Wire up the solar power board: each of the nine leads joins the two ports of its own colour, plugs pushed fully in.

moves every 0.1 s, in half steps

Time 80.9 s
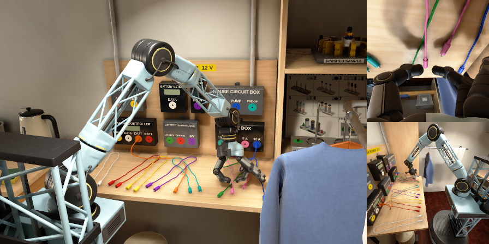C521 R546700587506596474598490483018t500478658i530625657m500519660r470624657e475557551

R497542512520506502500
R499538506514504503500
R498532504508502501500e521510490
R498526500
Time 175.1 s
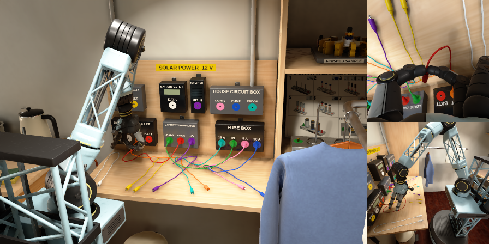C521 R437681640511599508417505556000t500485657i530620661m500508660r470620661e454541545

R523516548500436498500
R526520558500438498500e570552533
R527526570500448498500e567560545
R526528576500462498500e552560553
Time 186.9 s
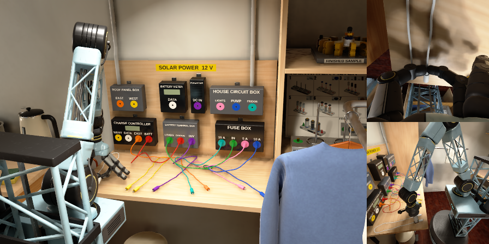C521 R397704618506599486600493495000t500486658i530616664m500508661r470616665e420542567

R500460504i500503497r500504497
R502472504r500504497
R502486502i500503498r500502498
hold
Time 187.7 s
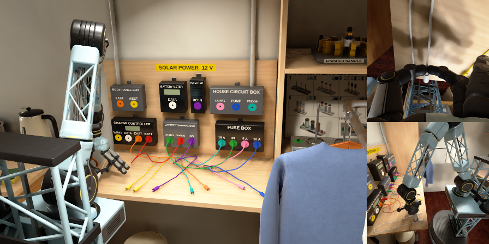C521 R398699619506599486600493495000t500486658i530617664m500508661r470616664e420540562

R502478504500484502500r500500499
R505464508500470502500r500499500
R507454511498458502500
R508454515498446504500
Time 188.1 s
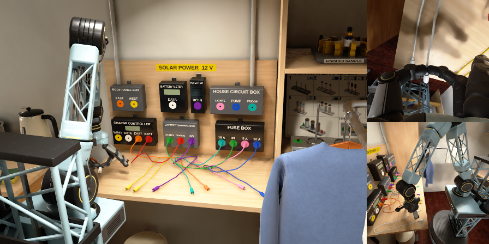C521 R399691621508599487598495518000t500486658i530614666m500508661r470615664e421537558

R510460517498440504500
R510470517498438502500i500505496r500501500e519498488
R510476519496438502500
R510480519496436502500r500502499
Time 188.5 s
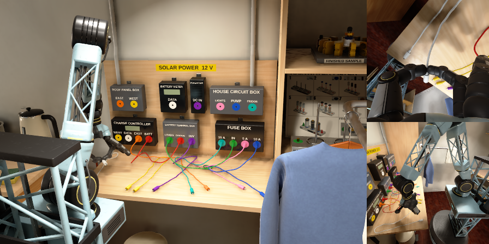C521 R401685625511599490581497558000t500486658i530616664m500508661r470616664e424536555

R510482519498436502500i500504496
R510486517498436502500i500504497
R510488519498438502500r500501499
R510490519498438500500
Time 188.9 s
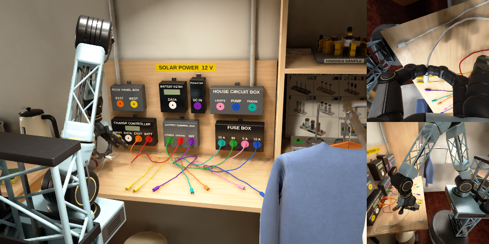C521 R403682628513599494548499588000t500486658i530618663m500508661r470617663e427536554

R510488519498438500500e522504500
R510490521498436500500e526506499
R512492521498438500500e526506501
R510494521498438500500
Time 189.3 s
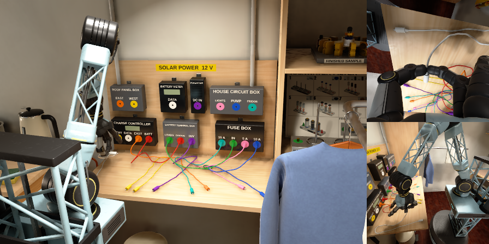C521 R405680633515599499506501600000t500486658i530619662m500508661r470617663e431537554

R510496521498438500500
R510498523498436500500
R510498523498436500500
R511498525500436498500
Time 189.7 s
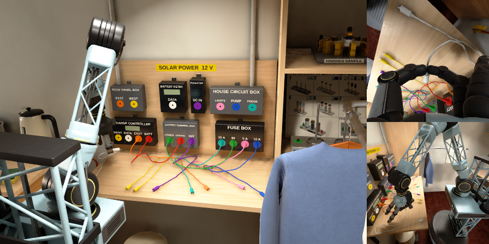C521 R407680637515599504462502592000t500486658i530619662m500508661r470617663e437539554

R513500527500436498500e537516506
R513502529500438498500
R513502533498438498500
R514504535498438498500
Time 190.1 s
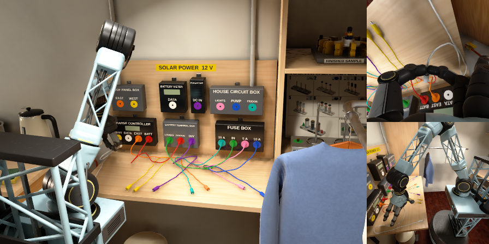C521 R410680644514599509426504567000t500486658i530619662m500508661r470617663e444542556

R514508541500436498500
R517514549500436498500e555538527
R520518558500438496500e558548538
R521526570500450496500
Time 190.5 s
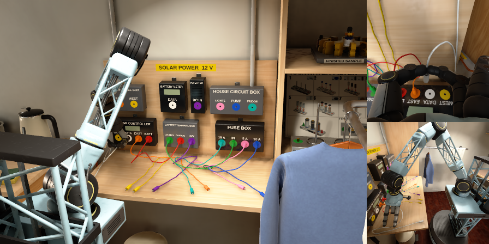C521 R413683654511599513405507529000t500486658i530619662m500508661r470617663e455550561

R522528574502466498500
R514520561502482500500
R510512539
R504504520m500493496
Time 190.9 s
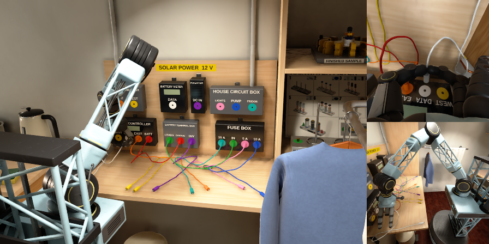C521 R416687665509599514402507518000t500486658i530619662m500508661r470617663e460558570

R501502510t500504498i500501499m500492496r500499501
Ri500499500m500492495r500496503
Rt500505497i500498501m500491494r500494504
Ri500498501m500490494r500494504
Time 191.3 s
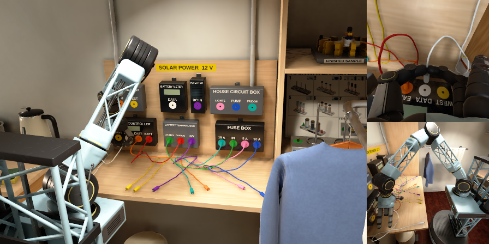C521 R416687666510598515402507518000t500486658i530613666m500507661r470613666e460559571

Rt500506497r500494504
Ri500502498m500489494r500494504
Rt500507497i500503498m500488493r500494504
Rt500507496i500503498m500488492r500494503
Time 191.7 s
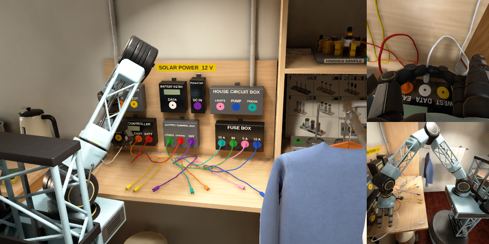C521 R416687666510598515402507518000t500487658i530610669m500507661r470607670e460559570

Rt500508496i500503498m500487492r500495503
Rt500506497m500490494
R503496506t500503498i500501499m500494496r500502499
R504492518i500503497r500506497
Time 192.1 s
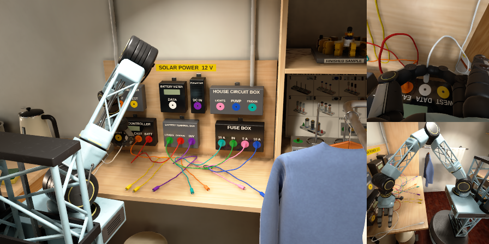C521 R416687666510598515402507518000t500487658i530612668m500507661r470604672e460559570

R505490526i500505496r500508495
R505494526r500507495
R504498522r500505496
R504498520i500506495
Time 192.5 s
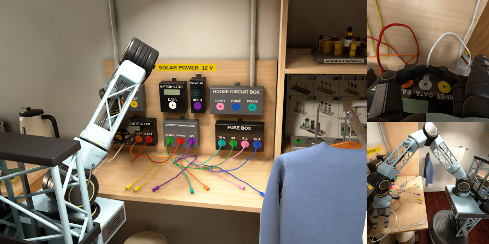C521 R417686671509598515402507518000t500486658i530614666m500507661r470612667e460561573

R504500516
R505498514r500502499e503510508
R505500510e505508506
Re502506504
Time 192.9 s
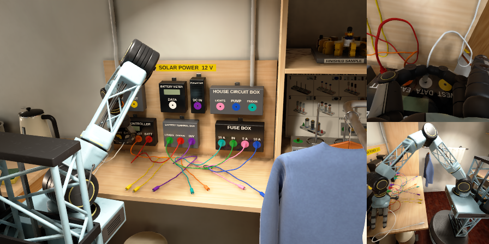C521 R418686673510598515402507518000t500487658i530614666m500507661r470614665e460562574

hold
Rt500503499i500505496
R503500506500502500500r500501499
hold
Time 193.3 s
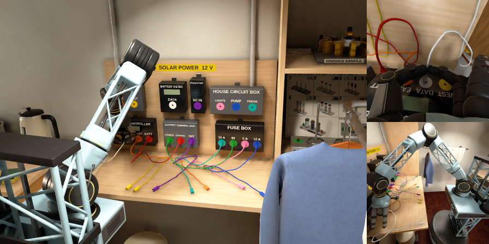C521 R418685673510598515402507519000t500487658i530616665m500507660r470615665e460562574

Ri500505496r500502499
Rr500502499
hold
R502502504r500500499
